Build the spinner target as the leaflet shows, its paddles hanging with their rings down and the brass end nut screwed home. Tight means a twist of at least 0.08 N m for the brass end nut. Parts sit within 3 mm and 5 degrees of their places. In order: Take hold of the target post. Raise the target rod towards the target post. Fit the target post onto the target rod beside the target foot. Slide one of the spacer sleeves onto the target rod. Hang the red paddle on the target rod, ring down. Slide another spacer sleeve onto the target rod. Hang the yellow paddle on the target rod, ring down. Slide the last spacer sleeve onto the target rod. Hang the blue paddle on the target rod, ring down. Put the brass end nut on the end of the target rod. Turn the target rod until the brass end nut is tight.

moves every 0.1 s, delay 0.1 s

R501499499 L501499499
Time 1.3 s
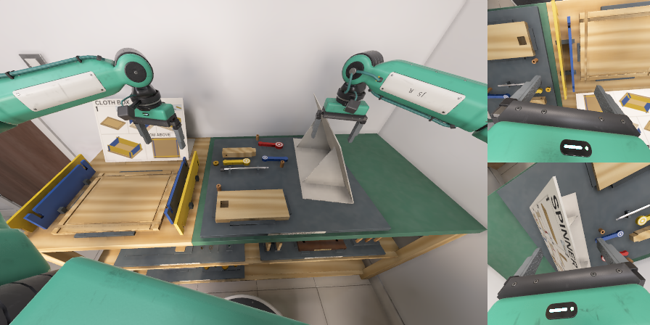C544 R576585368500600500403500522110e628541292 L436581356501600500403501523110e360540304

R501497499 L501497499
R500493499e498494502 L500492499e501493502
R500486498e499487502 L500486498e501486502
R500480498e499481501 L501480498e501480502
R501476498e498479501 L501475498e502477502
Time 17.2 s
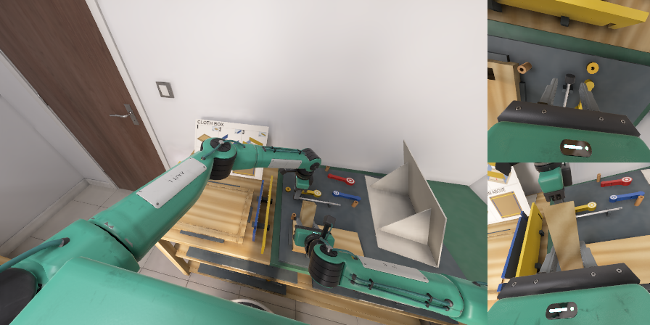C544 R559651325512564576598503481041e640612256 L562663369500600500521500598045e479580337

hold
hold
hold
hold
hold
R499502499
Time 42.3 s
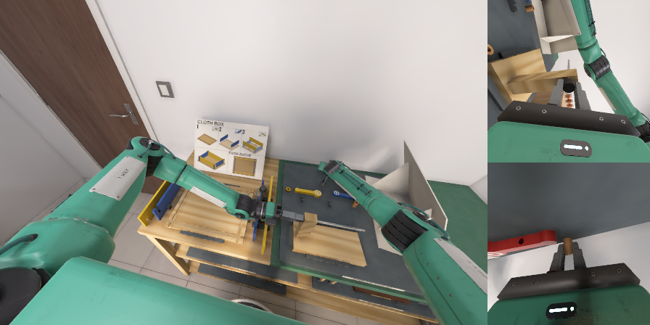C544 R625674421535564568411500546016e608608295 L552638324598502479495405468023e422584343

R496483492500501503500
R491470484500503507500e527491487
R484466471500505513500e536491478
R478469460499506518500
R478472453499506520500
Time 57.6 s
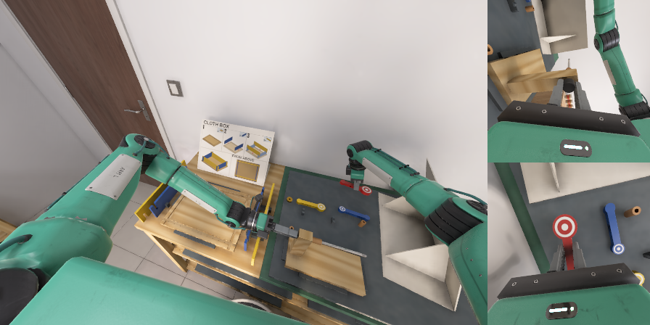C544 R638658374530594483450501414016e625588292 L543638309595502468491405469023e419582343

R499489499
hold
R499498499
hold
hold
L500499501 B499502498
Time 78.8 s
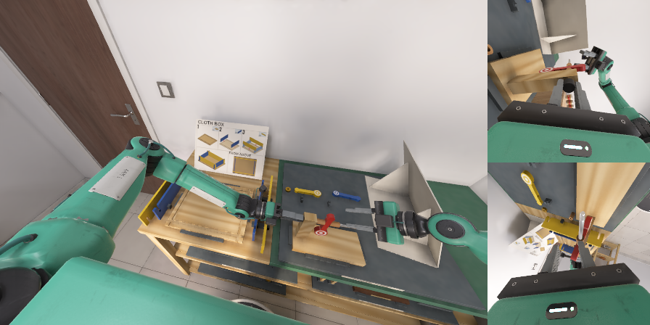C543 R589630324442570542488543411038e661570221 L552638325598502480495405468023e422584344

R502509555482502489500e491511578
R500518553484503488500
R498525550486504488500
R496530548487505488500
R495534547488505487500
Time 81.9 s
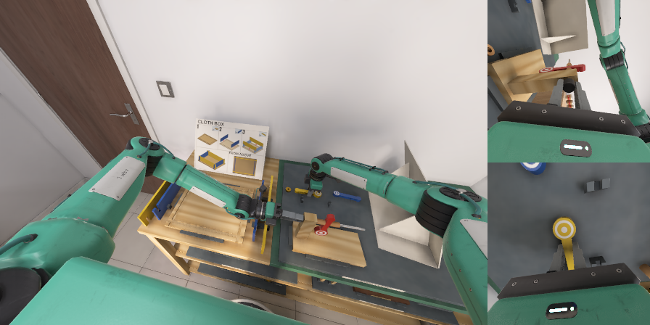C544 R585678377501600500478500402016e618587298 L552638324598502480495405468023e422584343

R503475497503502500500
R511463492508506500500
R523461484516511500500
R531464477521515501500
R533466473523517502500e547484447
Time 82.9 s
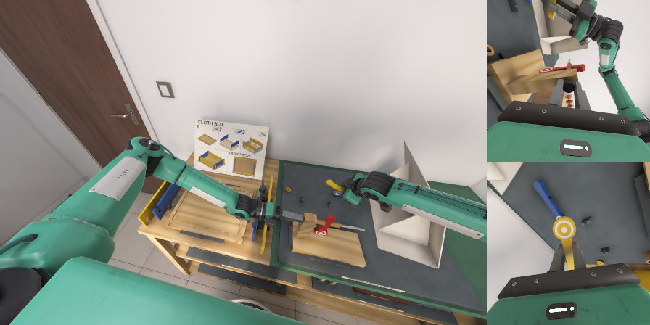C544 R609645356507579560435550443016e656575249 L552638324598502480495405468023e422585343

R516475467524515511500
R513478466523515512500
R510482466523514513500
R508487465523512514500
R505493465523511515500
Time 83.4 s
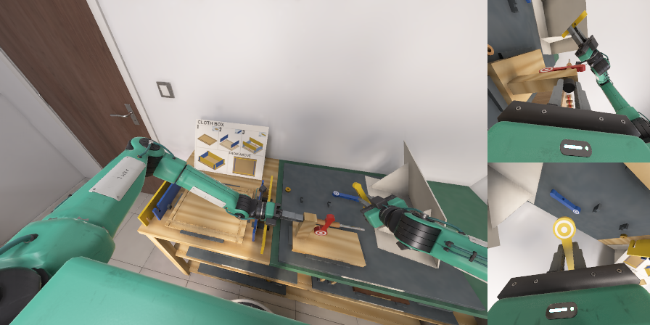C543 R616634337512549586413548486016e660575219 L552638324598502480495405468023e422585344

R503500465523510516500
R500507466522509517500
R498514467522508518500
R496522468523507519500e498519503
R491526472521504518500e496527511
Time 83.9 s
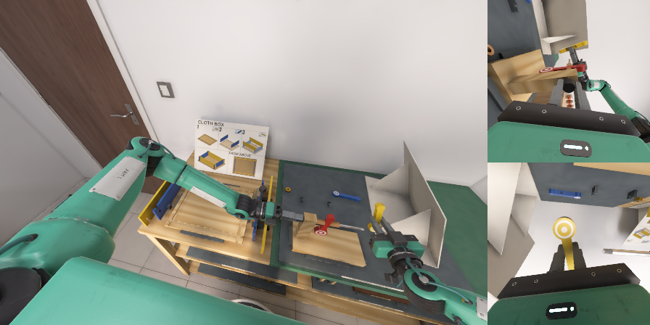C543 R617640319518514597403517515016e659578211 L552638324598502480495405468023e422584344

R484523480517502515500e494532515
R482516488510502510500
R483507496504501504500
R488501500
R493498501500500500500
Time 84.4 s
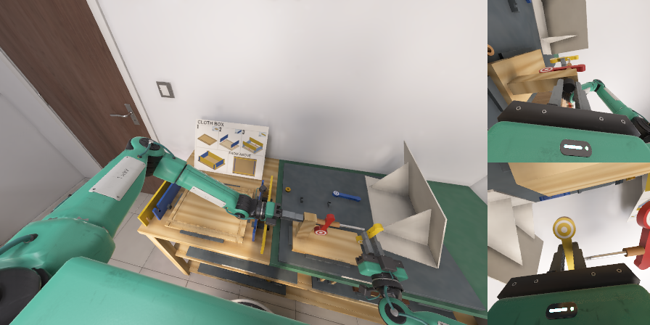C543 R610648313519500598402499519016e657590216 L552638324598502480495405468023e422584344

R496498500 L499499499
hold
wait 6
R498498500
R496496500
R494495500
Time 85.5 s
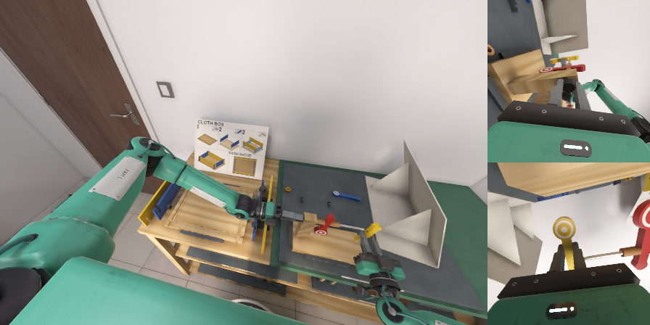C543 R608647314519501598402498519016e657590217 L552638324598502480495405468023e422584344

R494496500
R494497501
R494498501
R493499500
R493499500
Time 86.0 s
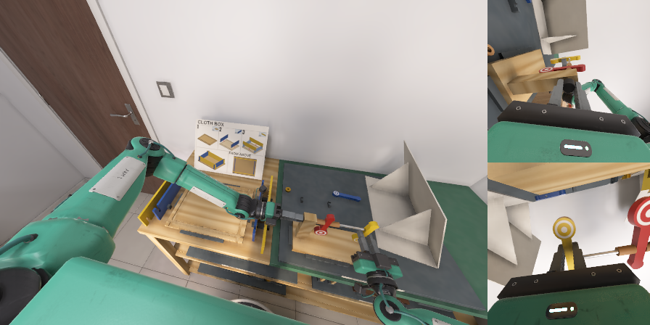C543 R606646314519501598402498519016e657592218 L552638324598502480495405468023e422584344

R493499500
hold
hold
R497498500
R486498502
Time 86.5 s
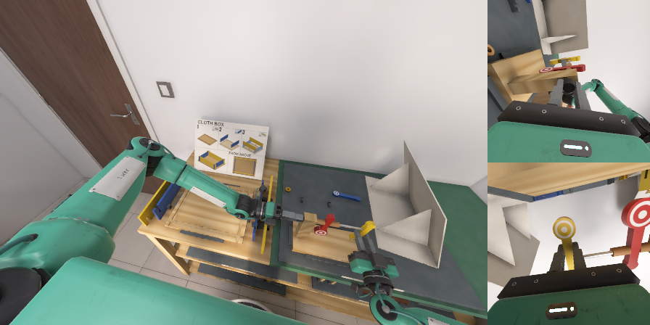C543 R604646315519501598402498519016e656593219 L552638324598502480495405468023e422584344

R474498504
R466498506500501499500
R465498507e488526522
R471498505e490520519
R480498503e493513513
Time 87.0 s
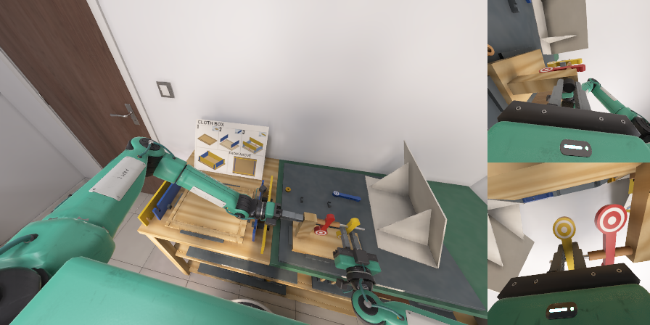C543 R589646318520501598402499520016e651605227 L552638324598502480495405468023e422585343

R490499500
R497499499
hold
hold
R499499499500500500522
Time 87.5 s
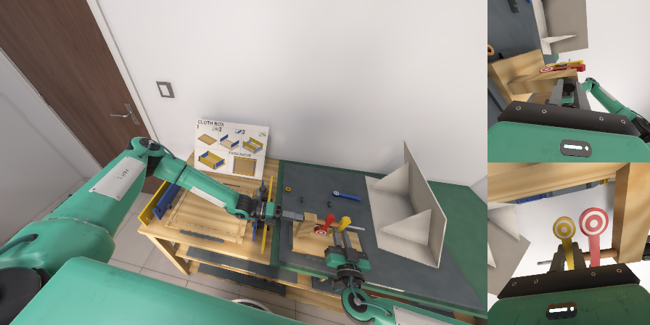C543 R586646318520501598402499520016e650606229 L552638324598502480495405468023e422585344

R498499496
R496499484
R497500473499500500500
R510502472491499502500
R527505478483498505500
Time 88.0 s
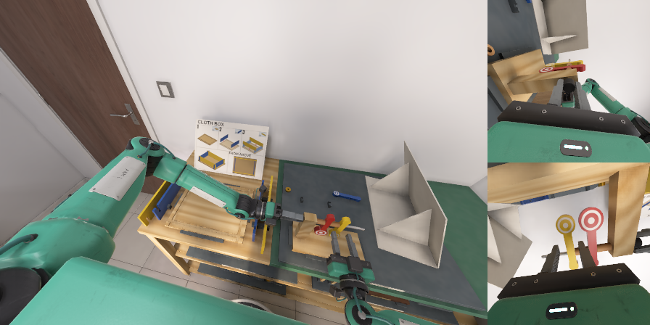C543 R587646309519507598402499519038e653602223 L552638324598502480495405468023e422584343

R539508488477497507500
R545508497474497508500
R543506503474498509500
R538503507474499508500
R530500510477500507500
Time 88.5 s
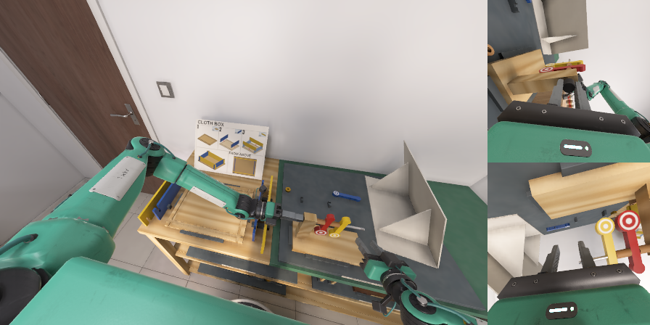C543 R610650308511553584402493518038e660573207 L552638324598502480495405468023e422584344

R522499512480500507500
R515499515481500507500
R511497518482501507500
R506497522481501507500
R500497525480501507500
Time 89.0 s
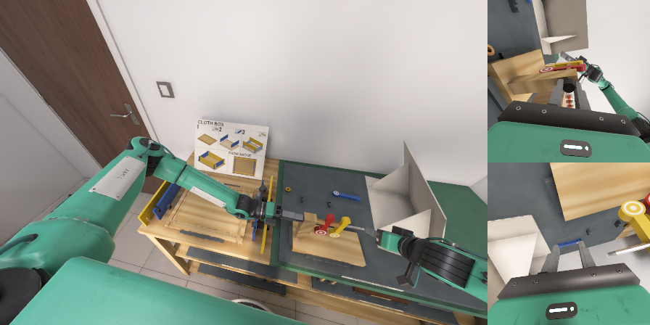C543 R619650318503580560403487522038e660571211 L552638324598502480495405468023e422584344

R488497531477501509500e500517552
R476498536474501511500e495519570
R465501537473501512500
R458505533473501512500
R455507528474502511500
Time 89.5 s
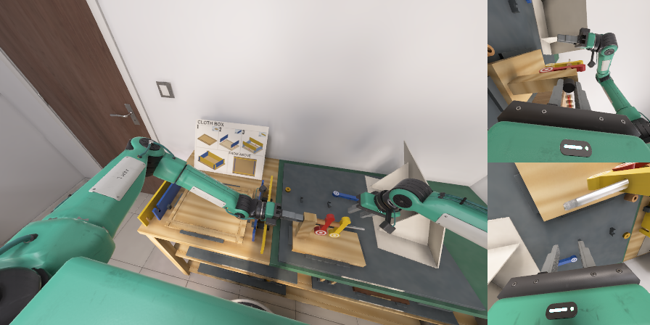C544 R605650337485597517407480532038e656581246 L552638324598502480495405468023e422584343

R454510523474502510500
R454513518473501509500
R455514514473500508500e457517564
R456516510472500507500e452517559
R458517508472500506500e446520554
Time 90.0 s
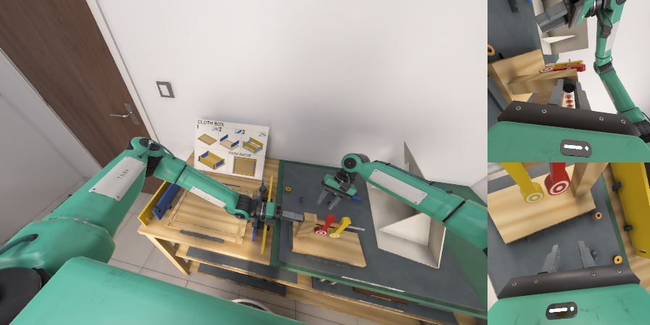C544 R581658347468589467411484543038e635591281 L552638324598502480495405468023e422585343

R459518506472500505500e439522549
R461518505473499504500e432522545
R465516504476499504500e429520539
R471513502479499503500
R483507500487500501500
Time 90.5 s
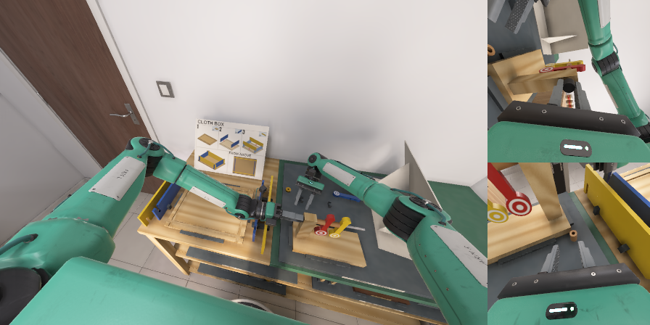C544 R562667350462560429411499546038e600602303 L552638324598502480495405468023e422584343

R494502499496500500500
hold
R501499498
hold
hold
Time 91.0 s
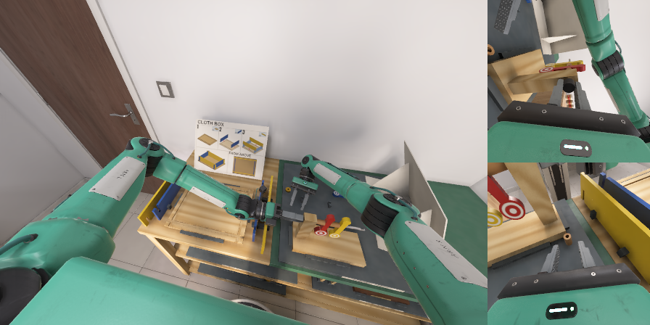C544 R560668350462557427411500546038e596603304 L552638324598502480495405468023e422585343

hold
hold
R501498497
hold
hold
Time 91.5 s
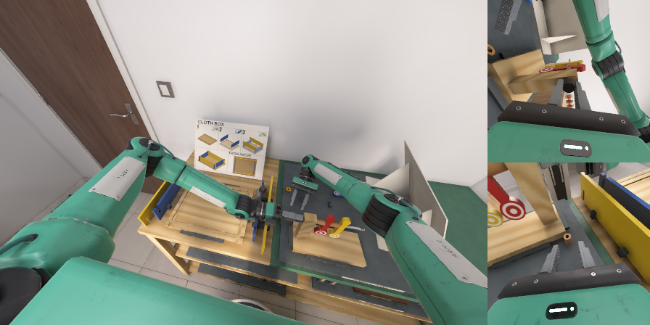C544 R560667350462557427411500546038e596602304 L552638324598502480495405468023e422585343

hold
R496505489
R492512480
R491514477
R491512479
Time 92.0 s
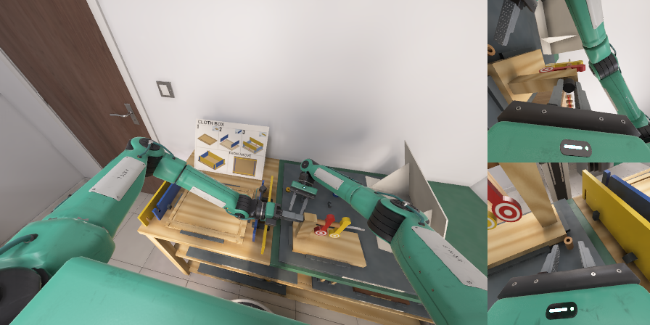C544 R558672344463557427411500546038e601606300 L552638324598502480495405468023e422585343

R494507486
hold
hold
hold
hold
R500499499500501500462
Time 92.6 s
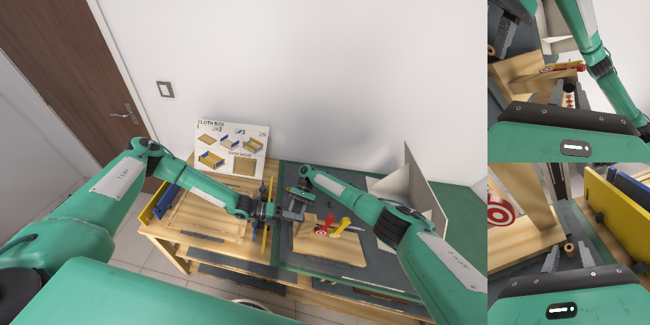C544 R556674341462557427411500546038e603608298 L552638324598502480495405468023e422585343

hold
hold
hold
R503490499502499501500
R509474501506497503500e519485498
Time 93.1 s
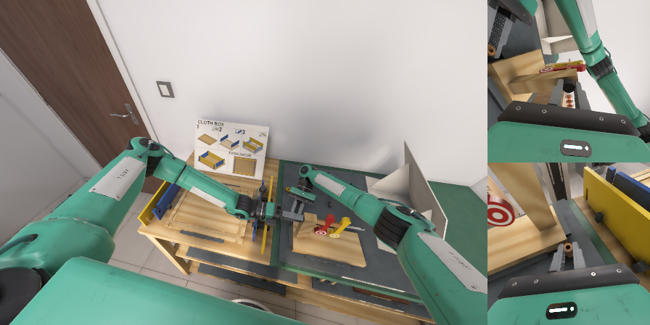C544 R557673341462558428411499546016e605607297 L552638324598502480495405468023e422585343

R520464504513495506500e532478493
R531463507520493510500e539478485
R537465507524491512500e542479478
R538467504525490512500e541481474
R537468501526490511500e540482470
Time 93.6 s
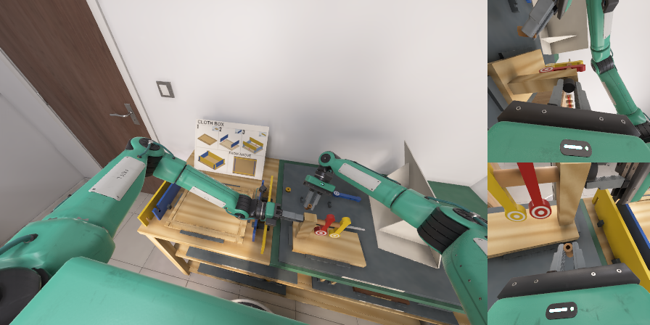C544 R573654344459575447409469527016e627595287 L552638324598502480495405468023e422584343

R535470497527489509500
R533472492527489507500
R532474488527489506500
R530476485527488505500
R527479483527487504500
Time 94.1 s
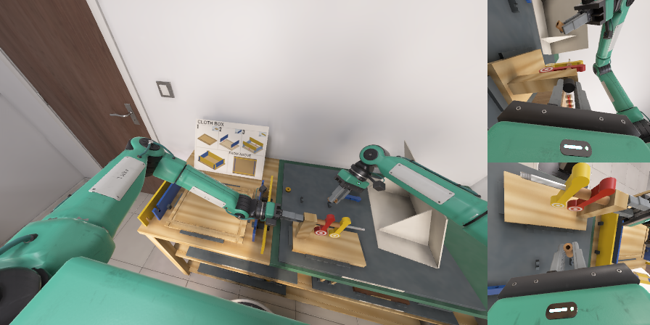C544 R591639340456588481413453486016e648587263 L552638324598502480495405468023e422584343

R524483481526487503500
R522486478526486502500
R520489477526485500500
R518493478526485499500e513483450
R516496478526484498500
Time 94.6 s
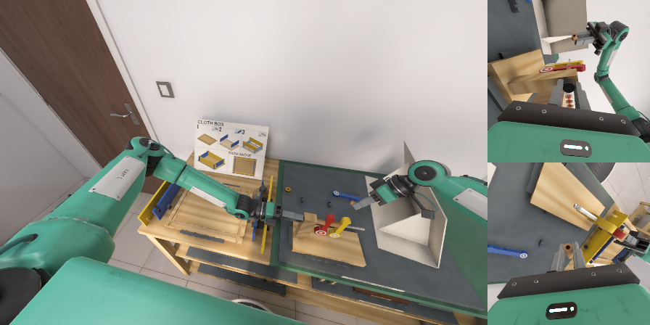C543 R604633329455588514424470443016e659580233 L552638324598502480495405468023e422584343

R515499478525484497500
R513502480524484496500
R512504481524483494500
R511506482524483493500
R510508484524483492500
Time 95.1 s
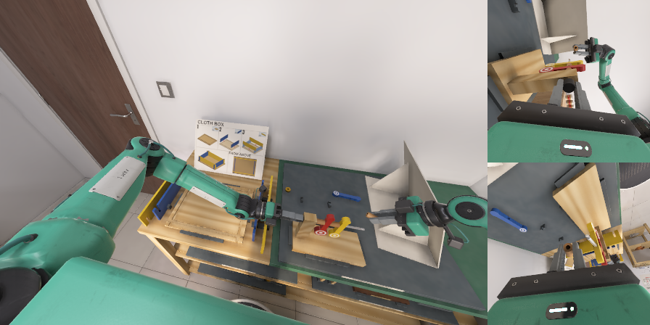C543 R612635318454580539446510416016e660569210 L552638324598502480495405468023e422584344

R509510485524483490500
R508511487523483489500
R504510489521484490500
R496509492518486491500
R491506495513490493500
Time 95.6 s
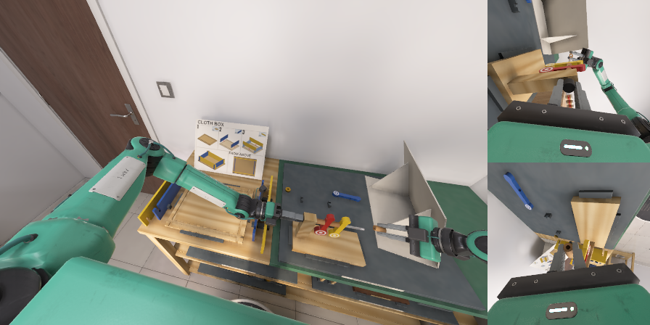C543 R615641312453568555477551417016e659562201 L551638324598502480495405468023e422584344

R487502499507495496500
R488499501
R492499500
R496499500
hold
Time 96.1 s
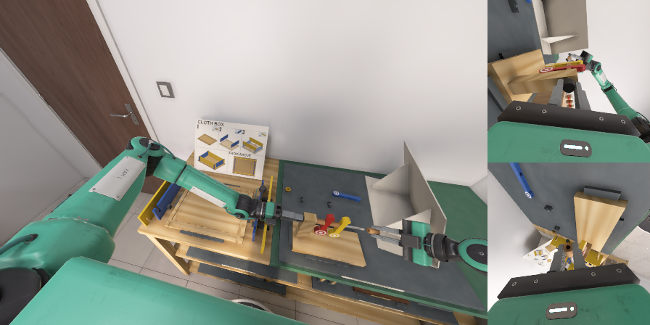C543 R610642312452567557483557420016e659563201 L552638324598502480495405468023e422584344

hold
R499499499
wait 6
R498499500
hold
hold
hold
R497498499
R495498499
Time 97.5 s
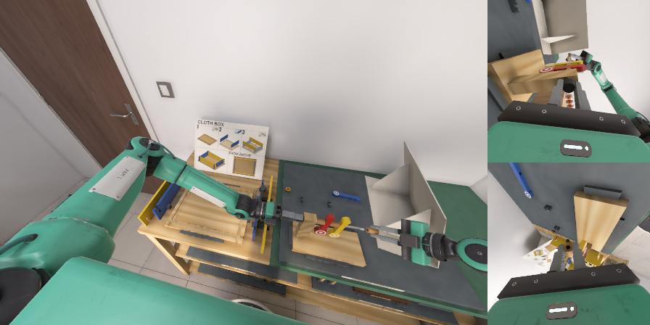C543 R610642313452567557483557420016e659563202 L552638324598502480495405468023e422584344

R494498500
R493498500
R493498500
R493499500
R493499501
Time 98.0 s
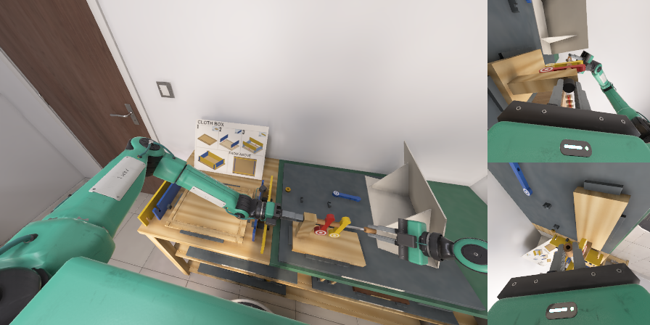C543 R607641313452567557483557420016e660564202 L552638324598502480495405468023e422584344

R494499501
R496499500
hold
hold
R482498502
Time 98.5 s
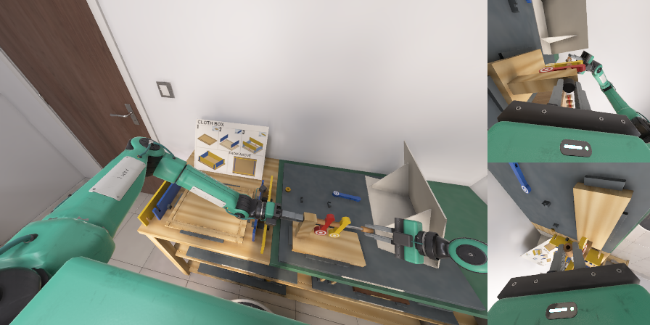C543 R606642313452567557483557420016e660565203 L552638324598502480495405468023e422584344

R466498505500499500500
R465498506
R473498505
R485498502
hold
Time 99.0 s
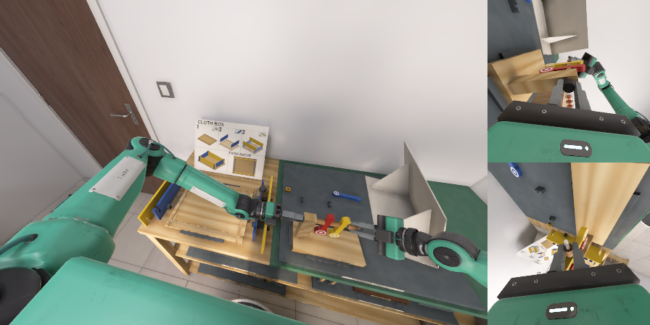C543 R592641316452567557484557419016e660571209 L552638324598502480495405468023e422584343

R498499499
hold
hold
R499498499500500500522
R500496497
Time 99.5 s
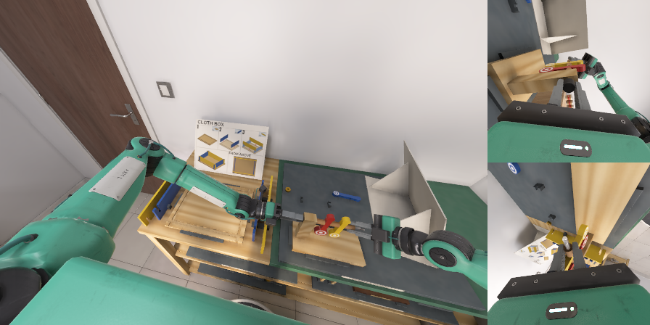C543 R592641316452567557484557419016e660572209 L552638324598502480495405468023e422585343

R506489491
R512481487499501499500
R515475497494504497500
R515474513489509494500
R515479533485513491500
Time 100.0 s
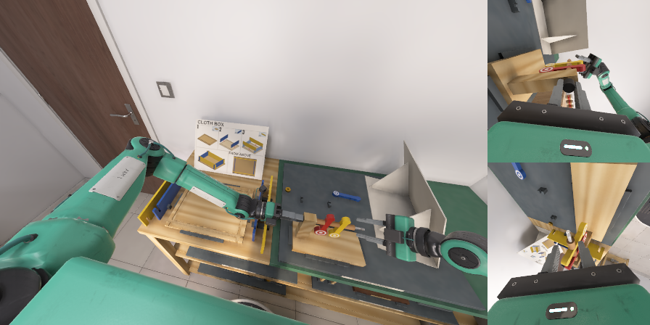C543 R597633315456572555482552417038e660566206 L552638325598502480495406468023e422584344

R516486546482514488500e502532559
R517494551482514486500e496533575
R518500550482512485500
R519509547482509485500
R520517544484507485500
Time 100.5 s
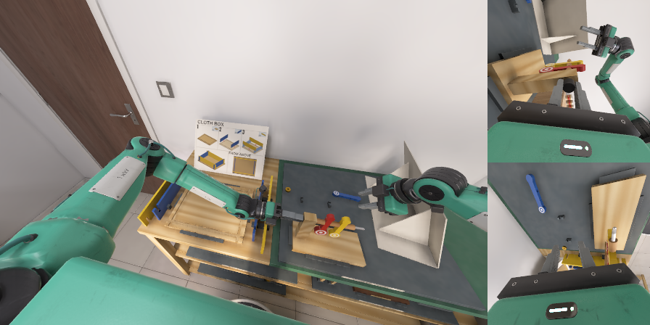C544 R608629339487593534470529409038e657582242 L552638324598502480495405468023e422584343

R519526541485505486500
R518532538486503487500
R518537535487502488500
R517540533489501489500
R516543530490500490500
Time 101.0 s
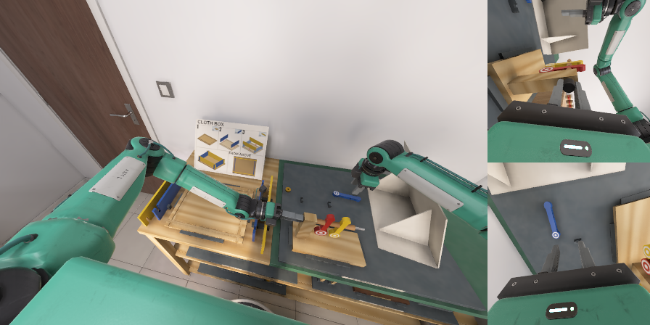C544 R619645360511599507468510406038e642589271 L552638324598502480495405468023e422584343

R514543528491499491500
R512539524492499493500e464509539
R510532518494499494500
R506518509497499496500
hold
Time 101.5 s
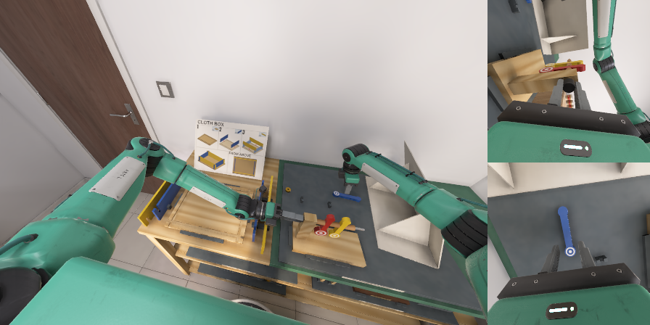C544 R626665373524597492469500405038e627593288 L552639324598502480495405468023e422585343

hold
R499500499
hold
hold
hold
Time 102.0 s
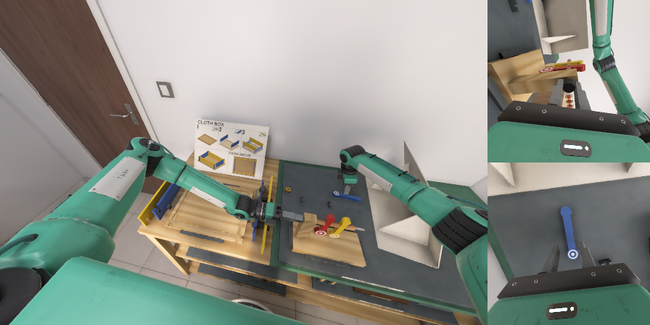C544 R626666374525597492469500405038e627594288 L552639324598502480495405468023e422585343

hold
R502510497
R504522495
R504527495
R504523495
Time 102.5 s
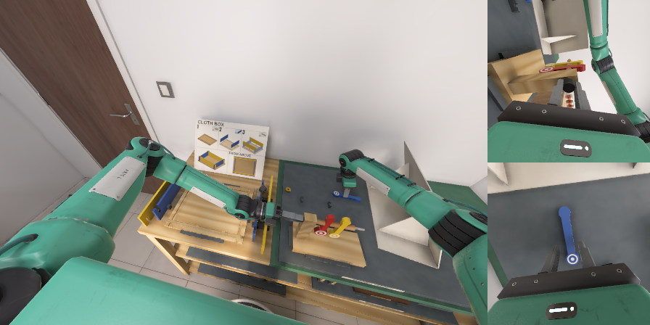C544 R628674373524597492469500405038e626597288 L552639324598502480495405468023e422585343

R502513496
hold
hold
hold
R500499499500500500462
hold
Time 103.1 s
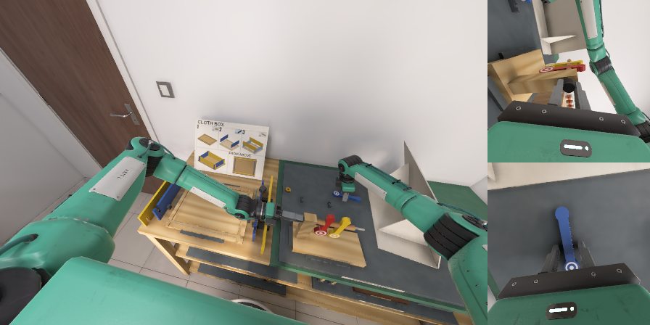C544 R628678372525597492469500405038e625599287 L552639324598502480495405468023e422585343

hold
hold
R499496499
R499481498501498499500
R499465495503495498500
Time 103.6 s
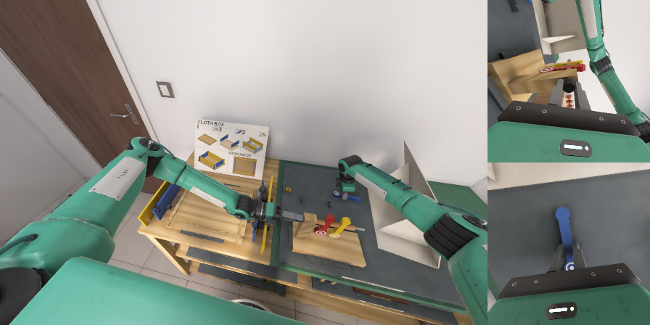C544 R628676372525597492470500405016e627598286 L552639324598502480495405468023e422585343

R499457487506487495500
R499458478509480492500e537479467
R500461473512476489500
R501466470512476488500
R502470469512476487500
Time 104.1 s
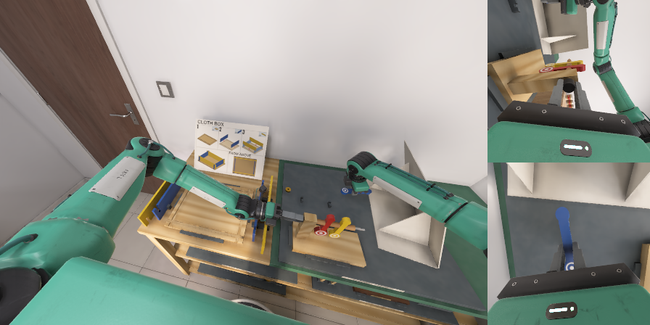C544 R628655362537591518503518402016e646587266 L552638324598502480495405468023e422584343

R504473469513477486500
R505476466513478484500
R504479465514479483500
R504484465515481483500
R503487465515482482500
